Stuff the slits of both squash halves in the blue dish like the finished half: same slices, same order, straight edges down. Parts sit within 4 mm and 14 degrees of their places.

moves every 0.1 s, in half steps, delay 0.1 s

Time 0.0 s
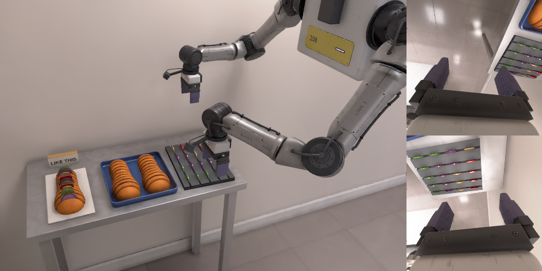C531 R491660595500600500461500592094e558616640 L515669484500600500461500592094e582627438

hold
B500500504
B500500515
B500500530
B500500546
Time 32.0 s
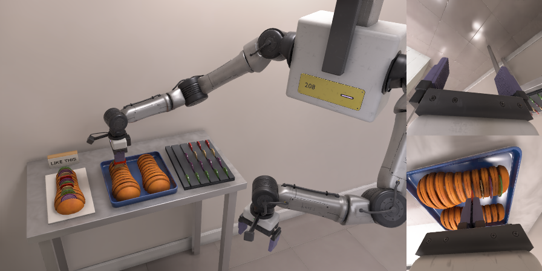C531 R423706538500600500461500592002e494645575 L548704439500600500421500562094e630662432

hold
hold
R498520501
R497538500500498500500
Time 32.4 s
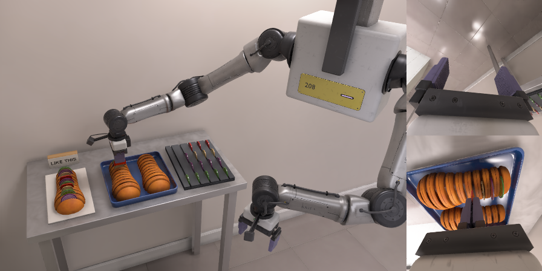C531 R423706538500600500461500592002e494645575 L548704439500600500421500562094e630662432

R499542498
R499532498500500500511
R500522500
R500510500
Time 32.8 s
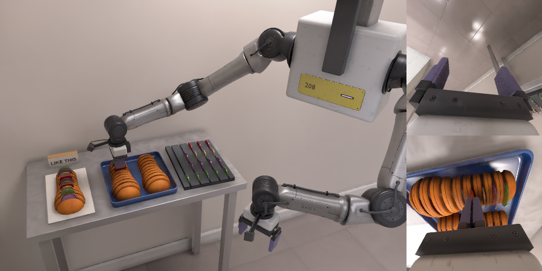C531 R422714538501600500461500592002e494646570 L548704439500600500421500562094e630662432

R500504500
hold
hold
hold
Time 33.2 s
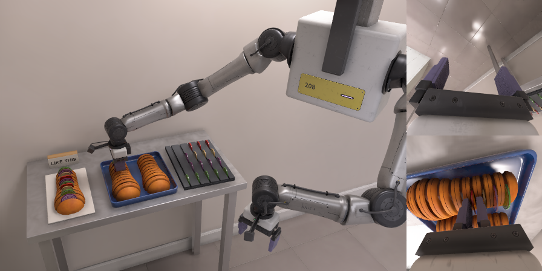C531 R422715538501600500461500592013e494647570 L548704439500600500421500562094e630662432

hold
hold
hold
R500480500
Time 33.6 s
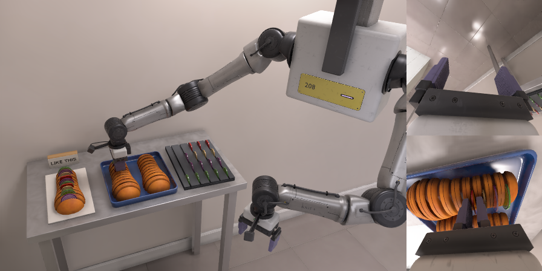C531 R422715538500600500461500592013e494647570 L548704439500600500421500562094e630662432

R503464500500502500500
R515468505498514501500
R538488510500530500504
R575500516500550500500
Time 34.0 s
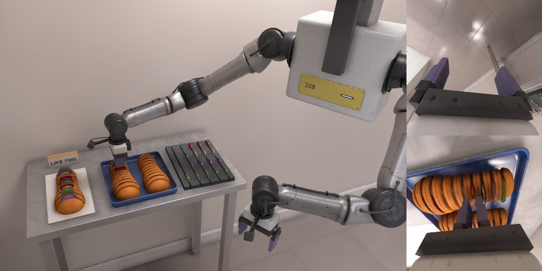C531 R423710538500600500464500593013e495646574 L548704439500600500421500562094e630662432

R606502524500566500500
R621504529500574500500
R624504529499576498500
R623504528499578498500
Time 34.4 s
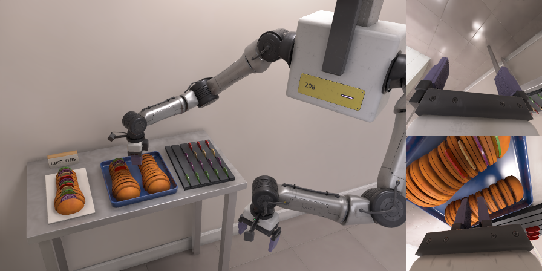C531 R443710543499600500506500600017e508653591 L548704439500600500421500562094e630662432

R623504531499578498500
R624504529500578500500e621546535
R624504529502576499500
R626506528500576497500
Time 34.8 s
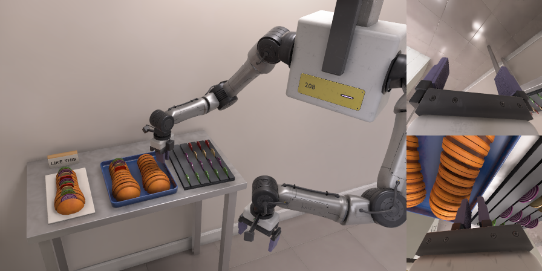C531 R471710549499600500563501577017e537664603 L548704439500600500421500562094e630662432

R619508526499574498500
R591506522500560500500
R557506514500544500500
R524506506500522500500
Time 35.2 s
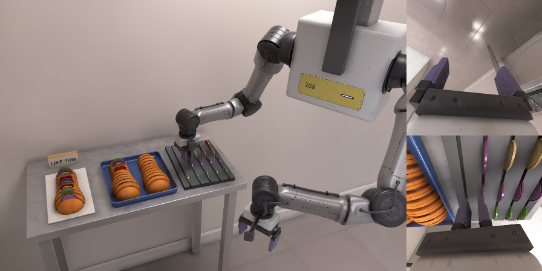C531 R492711554500600500590501543017e557668603 L548704439500600500421500562094e629662432

R507508502502508499500
hold
hold
hold
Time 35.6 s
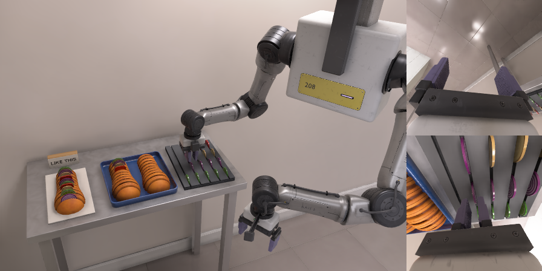C531 R495713555500600500594500534017e561669602 L548704439500600500421500562094e630662432

hold
R502520499
R502536499500500500497
R502538499
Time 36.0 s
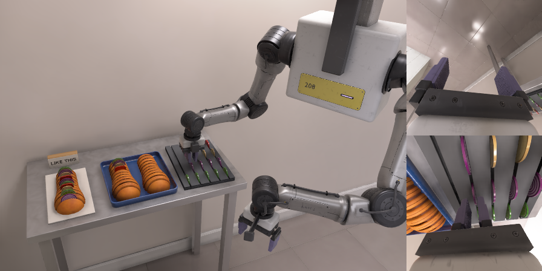C531 R495716554500600500594500534017e562670601 L548704439500600500421500562094e630662432

R500526500
R500516500498500501497
R500510500500498500497
hold
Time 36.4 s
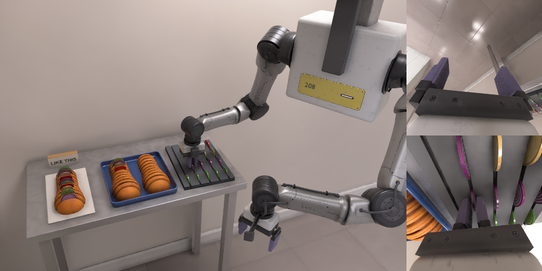C531 R495720554500600500594500534011e563670600 L548704439500600500421500562094e630662432

R499500498500500500497
hold
R500500500500500500497
hold
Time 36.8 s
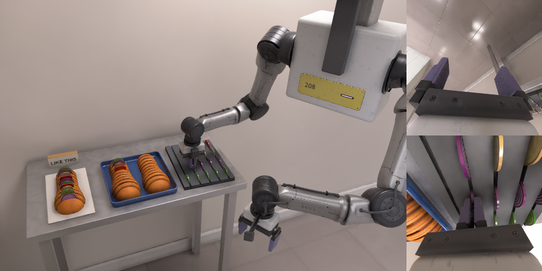C531 R495721554500600500594500534004e562670600 L548704439500600500421500562094e630662432

hold
hold
hold
R500496500500500500507
R500480500
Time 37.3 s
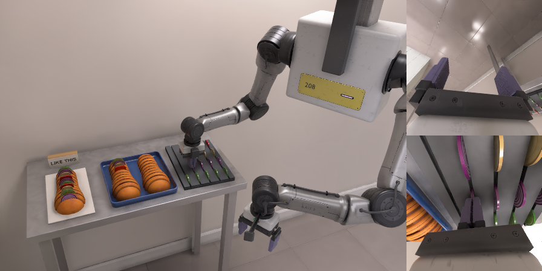C531 R495721554500600500594500534002e562670600 L548704439500600500421500562094e630662432

R497466500500498500500e492492512
R485468495500486500500e472490514
R464480489500472500500e450488512
R429484477500450500500
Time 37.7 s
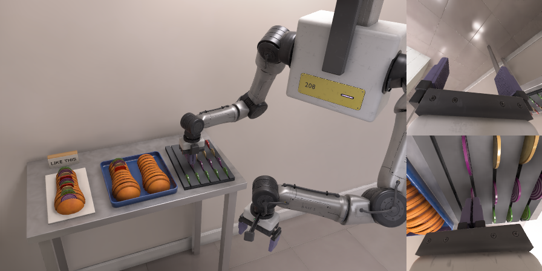C531 R494715554500600500593500538002e560669602 L548704439500600500421500562094e630662432

R399482469500434500500
R380480464500426500500
R380480464500424500500
R380480464498424501500
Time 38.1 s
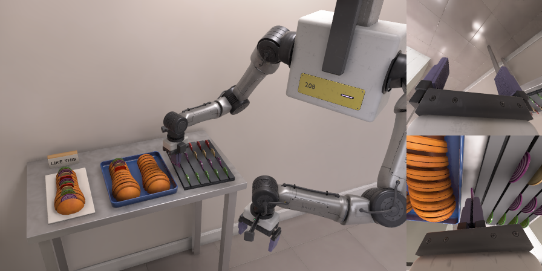C531 R475712548500600500568500573002e537664601 L548704439500600500421500562094e630662432

R382480465498424501500
R380480464500424500500
R382480462500424500500
R382482462498424501500
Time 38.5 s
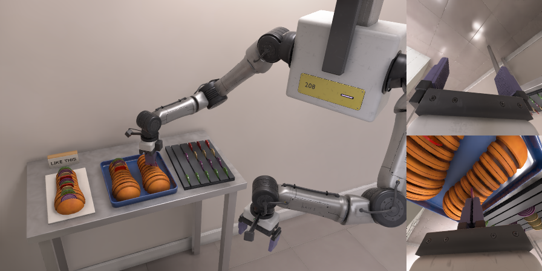C531 R450708541500600500520500598002e513655593 L548704439500600500421500562094e630662432

R387484466498426501500
R415488473501440502500
R447494482501458502500
R478504490500478500500
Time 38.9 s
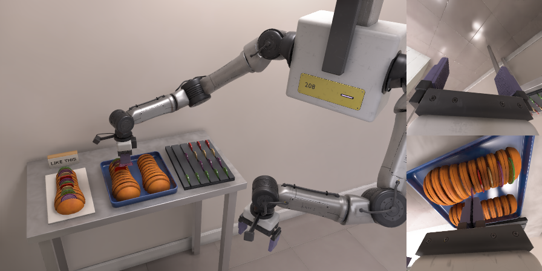C531 R426704534500600500467500594002e495645576 L548704439500600500421500562094e630662432

R495508497500492500500
hold
hold
hold
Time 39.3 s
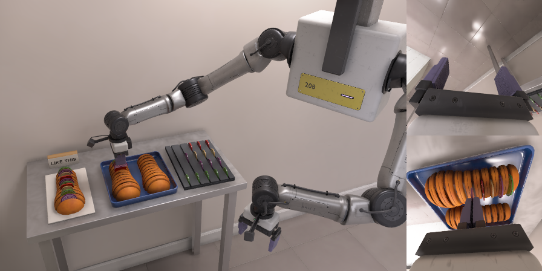C531 R425705533500600500461500592002e494645574 L548704439500600500421500562094e630662432

R502520499
R502538499
R502544499
R499534498498500501510
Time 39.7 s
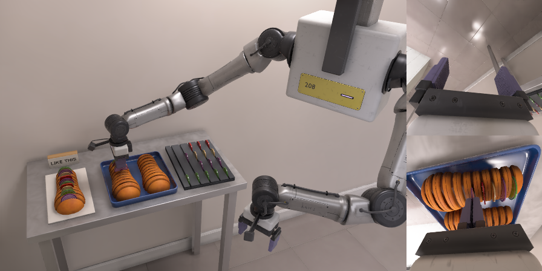C531 R425711533500600500461500592002e495647571 L548704439500600500421500562094e630662432

R497522500
R500512500
hold
hold
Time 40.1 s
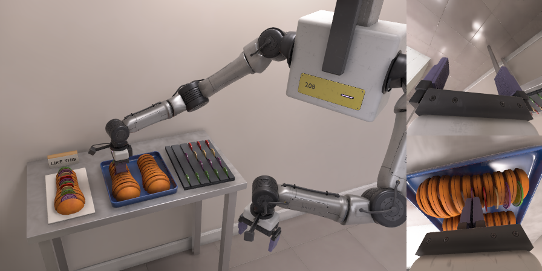C531 R425715533500600500461500592008e495647570 L548704439500600500421500562094e630662432

hold
hold
hold
hold
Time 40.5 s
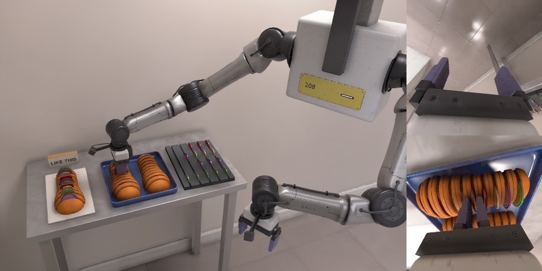C531 R425715533500600500461500592012e495647570 L548704439500600500421500562094e630662432

hold
R500482500
R503464500502502499500
R514468501500514500500
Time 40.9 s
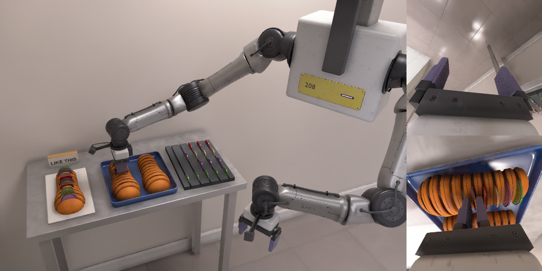C531 R425712533500600500461500592012e495647571 L548704439500600500421500562094e630662432

R534488502500530500505
R568502502500550500500
R596504501499566498500
R610504502499574498500
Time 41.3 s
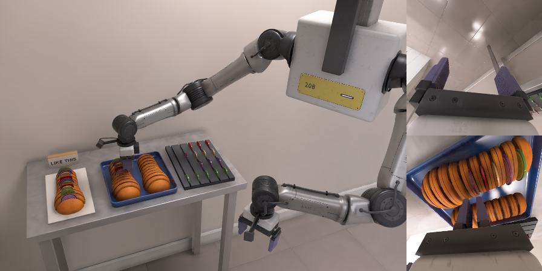C531 R438709533499600500493500600017e503652582 L548704439500600500421500562094e630662432

R613504502499576498500
R615506500500578500500
R613506502502578499500
R615506500500578497500
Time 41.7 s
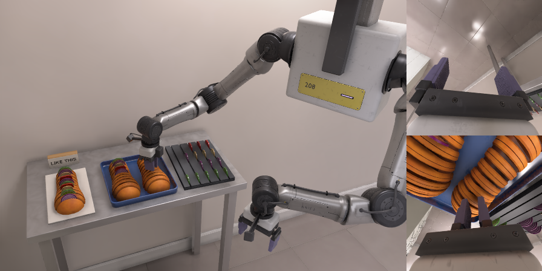C531 R458710533499600500540500592017e515659589 L548704439500600500421500562094e630662432

R612506500499576498500
R612508500500576500500
R608508501500574500500
R582508500500560500500
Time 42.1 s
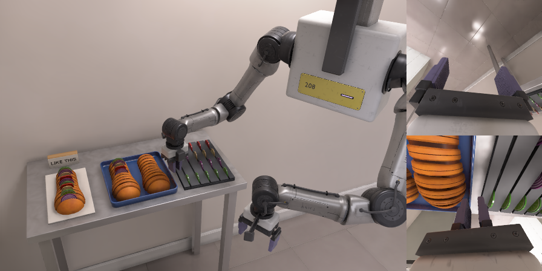C531 R481711534499600500582500557017e536669592 L548704439500600500421500562094e630662432

R551506501502542499500
R521506500502522499500
R507508499
hold
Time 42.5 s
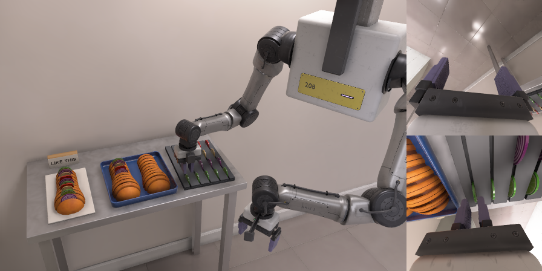C531 R491712534500600500594500534017e550674590 L548704439500600500421500562094e630662432

hold
hold
R499516498
R499532498500500500497
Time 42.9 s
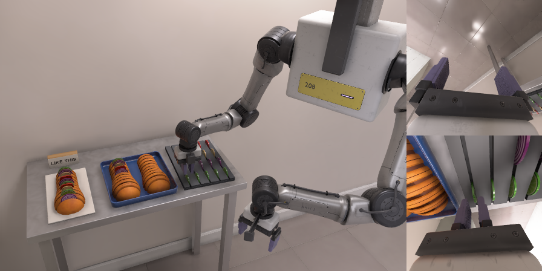C531 R491713533500600500594500534017e550674589 L548704439500600500421500562094e630662432

R502536499
R502526499
R500516500
R500508500498500501497
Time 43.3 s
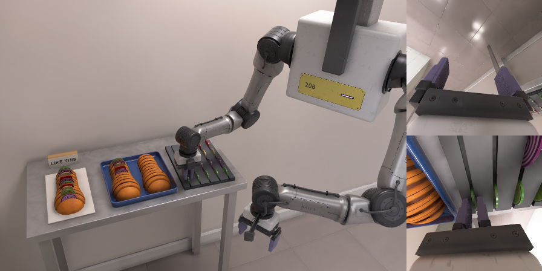C531 R491720533500600501594500534014e551675588 L548704439500600500421500562094e630662432

R500504500
R500502500500500500497
hold
R498498501500500500497
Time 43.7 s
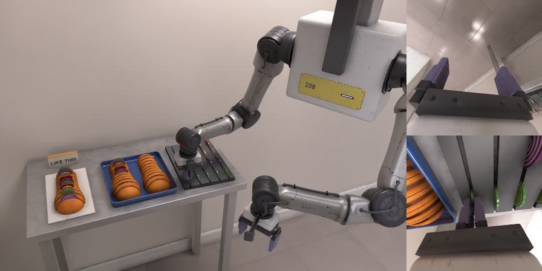C531 R491721533500600500594500534007e552675588 L548704439500600500421500562094e630662432

hold
R500500500
hold
hold
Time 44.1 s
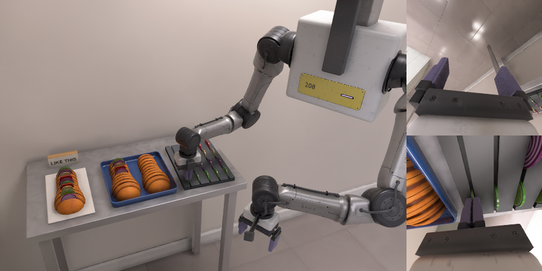C531 R491720533500600500594500534002e552675588 L548704439500600500421500562094e630662432

hold
R500480500
R497462500500498500500
R484458500500486500500
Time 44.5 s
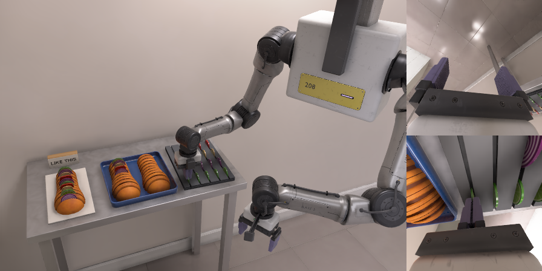C531 R491718533500600500594500534002e551675588 L548704439500600500421500562094e630662432

R466464498500470500500e447482515
R435466496500450500500
R406468492500434500500
R391472491500426500500
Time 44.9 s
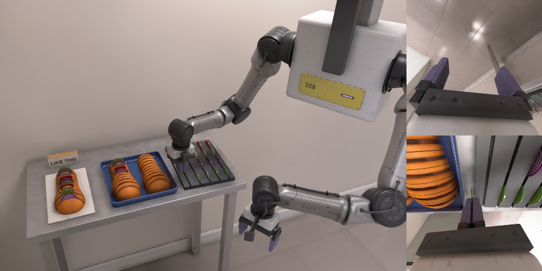C531 R482710533500600500582500558002e541671591 L548704439500600500421500562094e630662432

R389476491500424500500
R391478491500424500500
R391478491500424500500
R391480491500424500500
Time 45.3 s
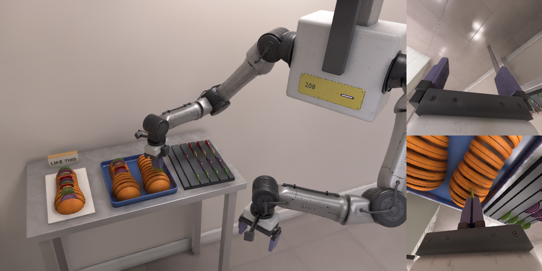C531 R459706531500600500540500592002e518661590 L548704439500600500421500562094e630662432

R391484491500424500500
R394488492498424501500
R397492492498426501500
R421502495500440500500
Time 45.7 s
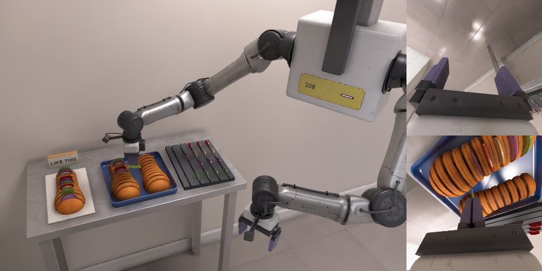C531 R433702529500600500480500598002e498648579 L548704439500600500421500562094e630662432

R451512495500456500500
R480516496501476502500
R496514498
hold
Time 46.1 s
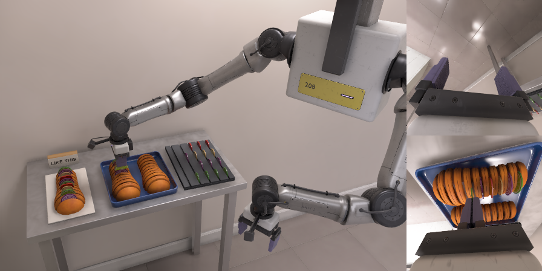C531 R427704529500600500461500592002e494645573 L548704439500600500421500562094e630662432

hold
hold
R502518499
R503536500
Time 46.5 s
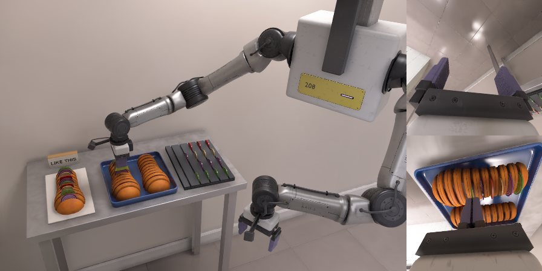C531 R427705529500600500461500592002e494646573 L548704439500600500421500562094e630662432

R504540499
R503532500500500500511
R500520500
R500512500
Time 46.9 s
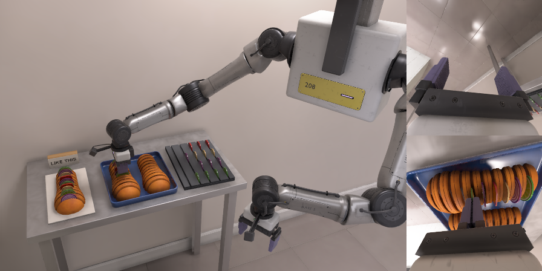C531 R427713529500600500461500592002e495647570 L548704439500600500421500562094e630662432

hold
hold
hold
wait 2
R500482500
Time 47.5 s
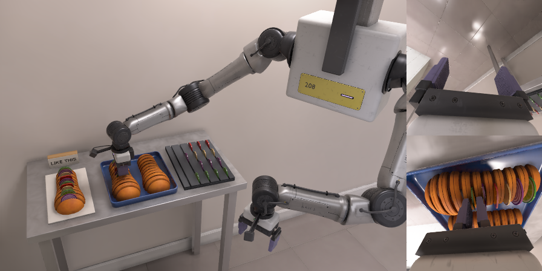C531 R427713529500600500461500592013e495648569 L548704439500600500421500562094e630662432

R501466502500502500500
R510470515498512501500
R528490529499526498504
R557504556499544498500
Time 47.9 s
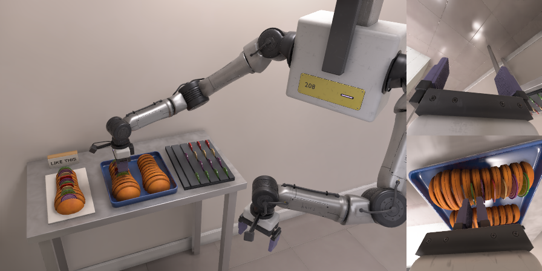C531 R428709529499600500464500593013e496647573 L548704439500600500421500562094e630662432

R580508579500556500500
R592506595500564500500
R594506595499566498500
R593506591499566498500
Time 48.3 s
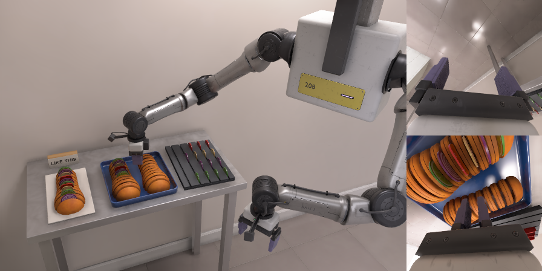C531 R443709544499600500500500600017e507650593 L548704439500600500421500562094e630662432

R595508593502566499500
R594508595502566499500
R593508594500564500500
R592506592499564498500
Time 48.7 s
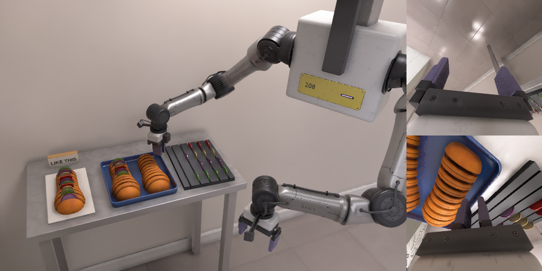C531 R462710563500600500546500589017e527652612 L548704439500600500421500562094e630662432

R593508594499566498500
R593508594502566499500
R591508588502562499500
R569504567500550500500
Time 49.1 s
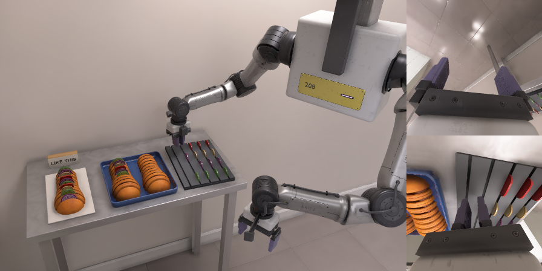C531 R482712583500600499581500558017e553653621 L548704439500600500421500562094e630662432

R543504542500536500500
R517506520500518500500
R504508505
hold
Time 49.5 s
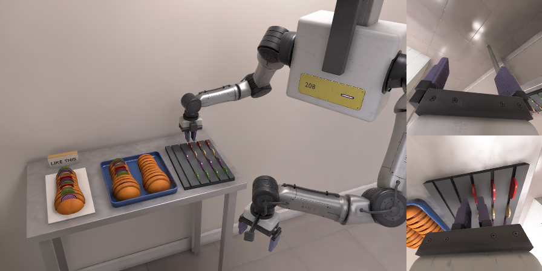C531 R492713593500600499594501534017e568654622 L548704439500600500421500562094e630662432

hold
hold
R500518500
R500534500500500500497
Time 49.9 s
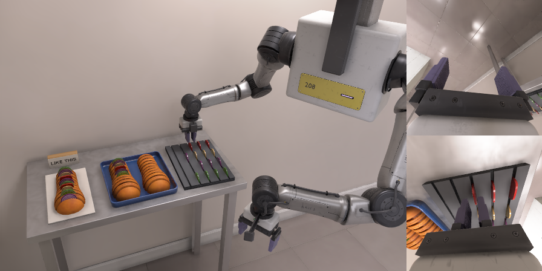C531 R492714593500600499594500534017e568654621 L548704439500600500421500562094e630662432

R502534499
R500526497
R500516500500500500497
R500510500
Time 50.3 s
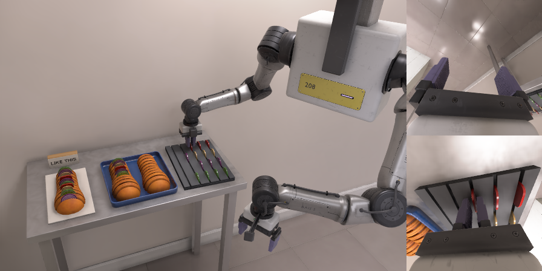C531 R492720593500600499594500534011e568656619 L548704439500600500421500562094e630662432

R500504500500500500497
hold
R500498500500500500497
hold
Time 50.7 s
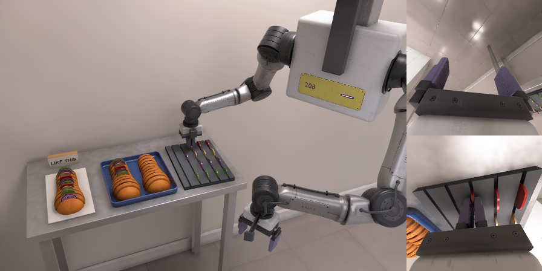C531 R492721593500600499594500534004e567657619 L548704439500600500421500562094e630662432

R500500500
hold
R500490500
R500470500
